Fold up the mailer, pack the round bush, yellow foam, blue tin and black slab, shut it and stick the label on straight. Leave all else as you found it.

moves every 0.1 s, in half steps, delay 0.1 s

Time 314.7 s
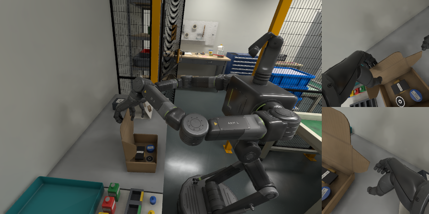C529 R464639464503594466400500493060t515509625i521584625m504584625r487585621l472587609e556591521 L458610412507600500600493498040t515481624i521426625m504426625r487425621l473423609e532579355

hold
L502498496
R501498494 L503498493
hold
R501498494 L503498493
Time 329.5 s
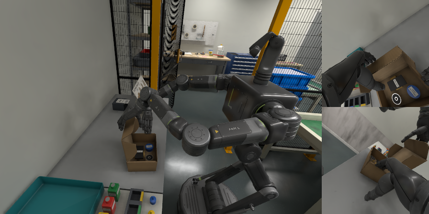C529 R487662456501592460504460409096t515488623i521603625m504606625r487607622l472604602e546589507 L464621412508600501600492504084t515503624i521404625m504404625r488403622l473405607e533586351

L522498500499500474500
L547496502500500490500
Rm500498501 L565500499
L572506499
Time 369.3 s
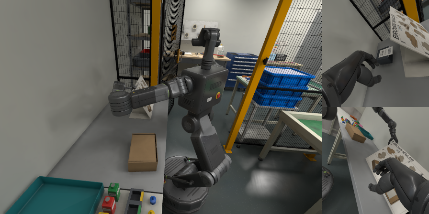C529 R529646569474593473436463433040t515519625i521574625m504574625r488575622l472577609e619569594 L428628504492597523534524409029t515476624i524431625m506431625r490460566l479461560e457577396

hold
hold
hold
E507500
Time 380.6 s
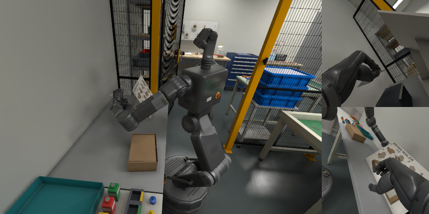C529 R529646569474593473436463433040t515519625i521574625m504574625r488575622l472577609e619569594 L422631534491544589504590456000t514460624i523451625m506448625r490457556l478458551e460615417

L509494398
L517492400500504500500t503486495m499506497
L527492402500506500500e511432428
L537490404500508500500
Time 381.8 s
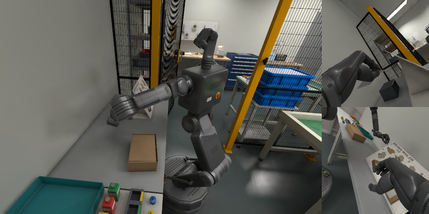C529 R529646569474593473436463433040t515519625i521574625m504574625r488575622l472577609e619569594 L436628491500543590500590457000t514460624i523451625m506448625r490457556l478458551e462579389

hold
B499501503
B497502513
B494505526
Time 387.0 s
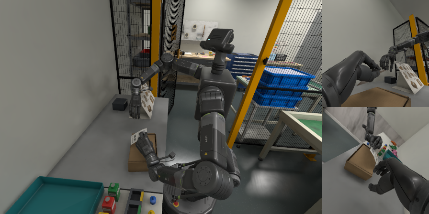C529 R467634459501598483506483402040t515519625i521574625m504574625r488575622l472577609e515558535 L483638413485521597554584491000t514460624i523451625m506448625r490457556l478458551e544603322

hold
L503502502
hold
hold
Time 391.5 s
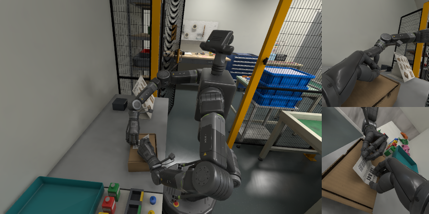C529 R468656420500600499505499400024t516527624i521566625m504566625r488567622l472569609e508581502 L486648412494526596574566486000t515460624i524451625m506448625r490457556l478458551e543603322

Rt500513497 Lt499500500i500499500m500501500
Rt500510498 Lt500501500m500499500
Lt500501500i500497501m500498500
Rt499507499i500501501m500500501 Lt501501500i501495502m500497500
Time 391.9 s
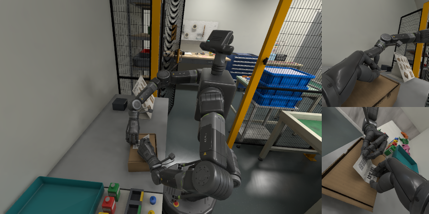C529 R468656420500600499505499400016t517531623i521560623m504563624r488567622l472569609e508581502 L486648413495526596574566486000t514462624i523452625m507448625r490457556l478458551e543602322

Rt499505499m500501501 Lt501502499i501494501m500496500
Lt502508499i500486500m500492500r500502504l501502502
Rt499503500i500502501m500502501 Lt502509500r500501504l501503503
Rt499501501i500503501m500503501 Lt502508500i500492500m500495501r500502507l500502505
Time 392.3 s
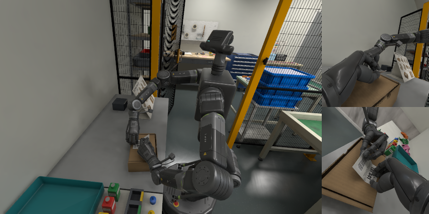C529 R468656420500600499505499400015t517531623i521560624m504562624r488567622l472569609e508581502 L486648413494526596574566486007t513466624i524446626m507443625r490458556l478459551e543603322

Rt499500501i500504501 Lt503505500l500501504
Rt498499501m500503501 Lr500500504
Rt498499501i500504501 Lr500500502l501500502
Rt498498501m500502501 Lt504500501r500500502l501500502
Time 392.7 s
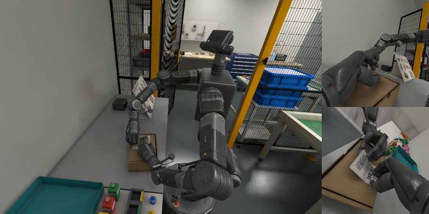C529 R468656420500600499505499400017t517531623i521562624m504563624r488567622l472569609e508581502 L486648413494526596574566487021t514473624i524438626m507438626r490459563l478461557e543603322

R503520502
Rm500502501 L504498501t503499501r500500502l500500502
L513498502t503499500
L521498505t503499500
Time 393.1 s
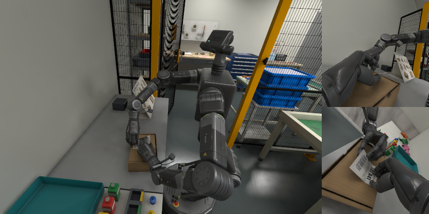C529 R468656420500600499505499400018t516530623i521563625m504564624r488567622l472569609e508581502 L486648412494526596574566487020t515473625i524438626m507438626r490459565l479461559e543602322

L524498504t501498500
Rt499498501 L522498503t498496500
L522498503
L522498503
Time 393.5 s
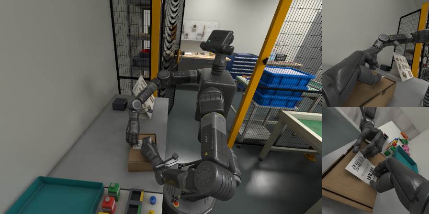C529 R468656420500600499505499400018t516530623i521563625m504564624r488567622l472569609e508582502 L491648413494526596574566487017t516470625i524438626m507438626r490459566l478461560e544600321

L522500503
L518500502
hold
hold
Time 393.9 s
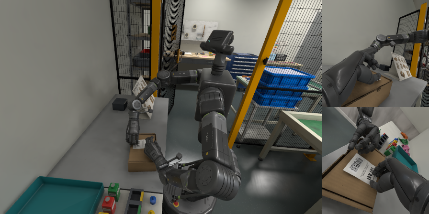C529 R468656420500600499505499400018t516530623i521563625m504564624r488567622l472569609e508582502 L496648413494526596574566487016t515469625i524438626m507438626r490459566l478461560e545599320

hold
hold
hold
hold
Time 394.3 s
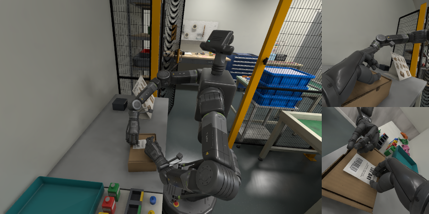C529 R468656420500600499505499400018t516530623i521563625m504564624r488567622l472569609e508582502 L496648413494526596574566486016t515469625i524438626m507438626r490459566l478461560e545599320

L496502502
hold
hold
hold
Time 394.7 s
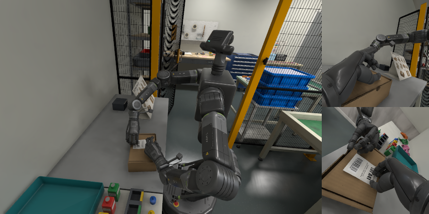C529 R468656420500600499505499400018t516530623i521563625m504564624r488567622l472569609e508582502 L495648413494526596574566487016t515469625i524438626m507438626r490459566l478461560e545600320

R505508503e499514504 L497478479t500502500i500498500m500498500
R509498501e501512513 L499458456t500508500i500492500m500492500
R521490497e501508520 L495446436t500513500i500487500m500487500
R533486494e501502523 L493446432t500517500i500484500m500484500
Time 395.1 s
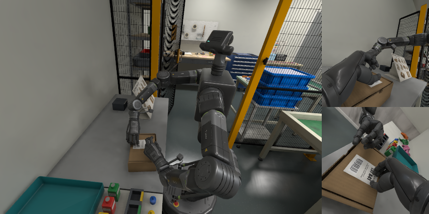C529 R470655419500600499505499400021t515529624i521565625m504566625r488567622l472569609e508583504 L495642405494526596574566486030t515475625i524430626m507430626r490459566l478461560e541587318

R547486491t500498500i500501500m500501500e499498519 L491450428t500518500i500483500m500483500
R553494490t500499500e500502517 L489452424t500515500i500486500m500485500
R539506493e502512508 L488454422
R518516498e503524502 L489456424
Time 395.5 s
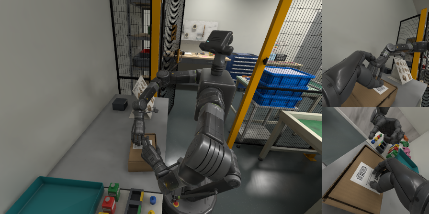C529 R478654417500600498505498400024t515527624i521566625m504566625r488567622l472569609e508583508 L493633390494526596574566486067t515494625i524412626m507412626r490459566l478461560e530568321

R502520501e503528495 L492470451
R502520501e503528492 L495486479
R501518503e503522495
R503518502 L500500500
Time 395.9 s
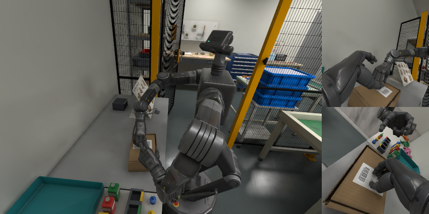C529 R478656417500600498505498400024t516527624i521566625m504566625r488567622l472569609e509586508 L492629384495526596574566486070t515496625i524411626m507410626r490459566l478461560e527562323

Rt499500501
R501516503
R501506503e503514502
R502494504e504518508
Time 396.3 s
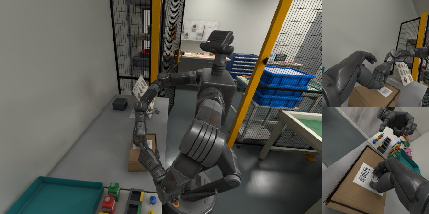C529 R478656417500600499505499400024t515527624i521566625m504566625r488567622l472569609e509586508 L492629384495526596574566486070t515496625i524411626m507410626r490459566l478461560e527563322

R514488505e504520515
R528484505e504516522
R547490506e505516525
R554496506e506518523
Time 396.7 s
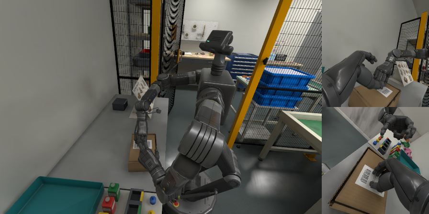C529 R483654417500600498505498400024t515527625i521566625m504566625r488567622l472569609e509590512 L491629384495526596574566487070t515496625i524411626m507410626r490459566l478461560e527563322

R541508504e507524515
R518516502e506528502
R502522501e506530495
R499520502e507528493
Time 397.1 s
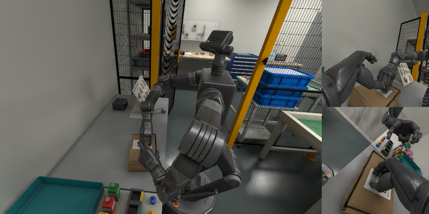C529 R488656418500600498505498400024t515527625i521566625m504566625r488567622l472569609e511594514 L491629384494526596574566487070t515496625i524411626m507410626r490459566l478461560e527563322

R501518503e506522495
Rt500501499
hold
R501516503
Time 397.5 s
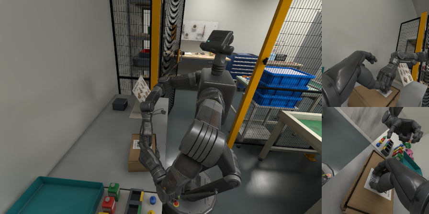C529 R488656418500600499505499400025t515526624i521566625m504566625r488567622l472569609e511596514 L492629384495526596574566486070t515496625i524411626m507410626r490459566l478461560e527563322

R501506503
R501496503e503512502
R501484503e503512502
R501472503e502506504
R501456503e498488503
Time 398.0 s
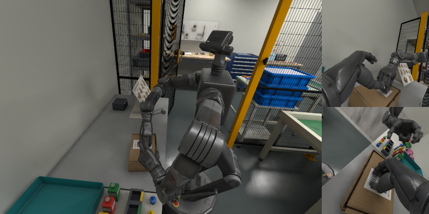C529 R488656417500600499505499400024t515527624i521566625m504567625r488567622l472569609e512597514 L491629384494526596574566487070t515496625i524411626m507410626r490459566l478461560e527563322

R501450503
R502462501
hold
hold
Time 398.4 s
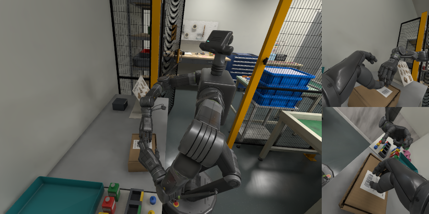C529 R488648418500600498505498400024t515527624i521566625m504567625r488567622l472569609e511594515 L491629384495526596574566487070t515496625i524411626m507410626r490459566l478461560e527563322

hold
hold
hold
L505498503
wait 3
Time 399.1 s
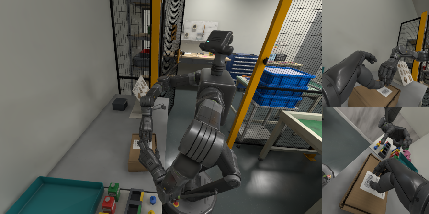C529 R488648418500600498505498400024t515527624i521566625m504567625r488567622l472569609e511594515 L492629384494526596574566487070t515496625i524411626m507410626r490459566l478461560e527563322

R492476536t500496500i500504500m500504500r500504500l500504500
R485456572t500490500i500510500m500509500r500509500l500509500
R474448601496500499500t500485500i500515500m500514500r500512500l500514500
R474456606493500500500t500483500i500517500m500517500r500514500l500516500 L502496504
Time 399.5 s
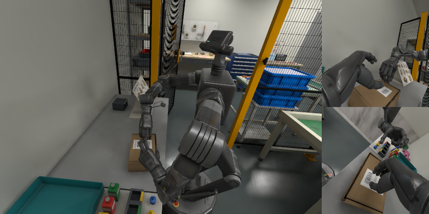C529 R487644423500600498505498400031t515524624i521570625m504570625r488571622l472573609e511592521 L492629384495526596574566487070t515496625i524411626m507410626r490459566l478461560e527563322

R469464605488500499500t500482500i500517500m500518500r500516500l500516498
R468468604488500499500t500482500i500517500m500518500r500518500l500514496
R468470604487500498500t500486500i500513500m500513500r500515499l500510496
R469472598489500498500t500492500
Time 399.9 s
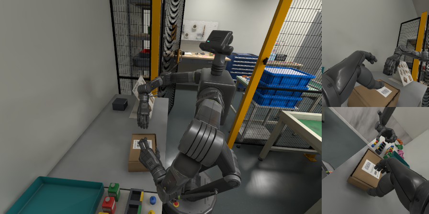C529 R480636446500600490505490401081t515499624i521595626m504595625r487594622l472595607e519592541 L492629384495526596574566486070t515496625i524411626m507410626r490459566l478461560e527562323

R479480566
R491490530497500498500r500501500
hold
R502500501500500500500
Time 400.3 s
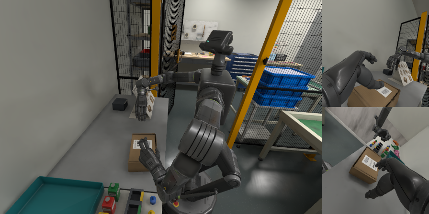C529 R477632456501599486505486401090t515494624i521599625m504599625r487600621l472599605e521592546 L492629384495526596574566486070t515496625i524411626m507410626r490459566l478461560e527562322

hold
R502498501
hold
hold
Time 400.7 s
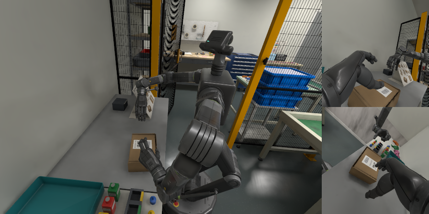C529 R477633456501599486505486401090t515494624i521599625m504599625r487600621l472599605e521592546 L492629384495526596574566487070t515496625i524411626m507410626r490459566l478461560e527562322

hold
hold
hold
hold
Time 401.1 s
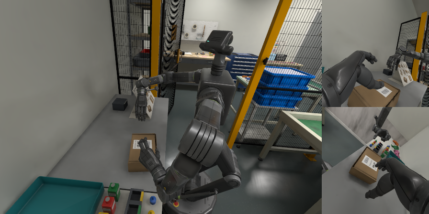C529 R477633456501599486505486401090t515494624i521599625m504599625r487600621l472599605e521592546 L492629384495526596574566486070t515496625i524411626m507410626r490459566l478461560e527562322

hold
hold
hold
hold
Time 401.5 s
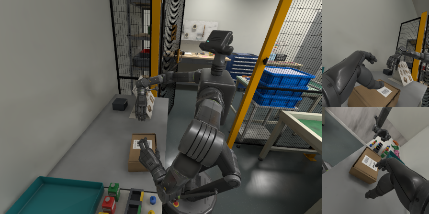C529 R477633456501599486505486401090t515494624i521599625m504599625r487600621l472599605e521592546 L492629384495526596574566486070t515496625i524411626m507410626r490459566l478461560e527562322

done
